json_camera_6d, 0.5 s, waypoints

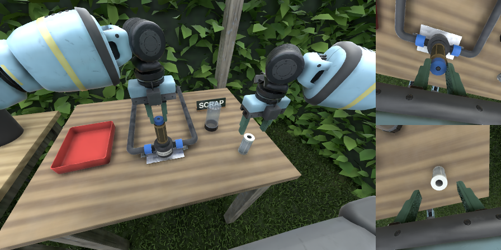R 215 12 453, 0 72 70, 98 -13 13, 67. L -90 -21 421, 0 72 69, 97 -18 19, 28. Base. Camera 450, 0 -72 -69
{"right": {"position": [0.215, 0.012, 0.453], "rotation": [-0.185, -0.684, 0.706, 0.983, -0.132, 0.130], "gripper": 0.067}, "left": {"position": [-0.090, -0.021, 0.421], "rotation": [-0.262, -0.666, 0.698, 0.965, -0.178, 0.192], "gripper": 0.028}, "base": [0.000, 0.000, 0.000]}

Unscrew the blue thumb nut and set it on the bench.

{"right": {"position": [0.215, 0.012, 0.452], "rotation": [-0.185, -0.682, 0.707, 0.983, -0.129, 0.132], "gripper": 0.067}, "left": {"position": [-0.090, -0.021, 0.421], "rotation": [-0.980, -0.142, 0.139, 0.198, -0.673, 0.713], "gripper": 0.000}, "base": [0.000, 0.000, 0.000]}
